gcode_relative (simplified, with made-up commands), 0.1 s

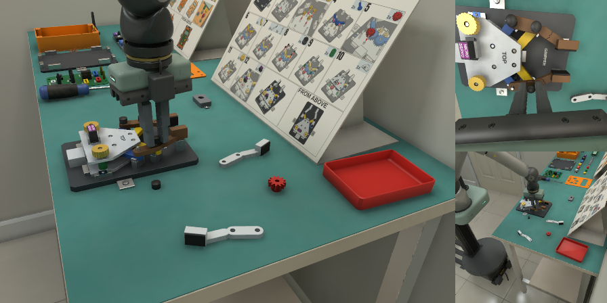R 549 139 55, 0 0 -100, 99 15 0, 13. Camera 410 -401 363, 38 77 -52, 90 -43 3

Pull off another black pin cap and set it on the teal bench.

G91 G1 X0.3 Y-1.1 Z2.5 A0.0 B0.0 C0.0 S0.0
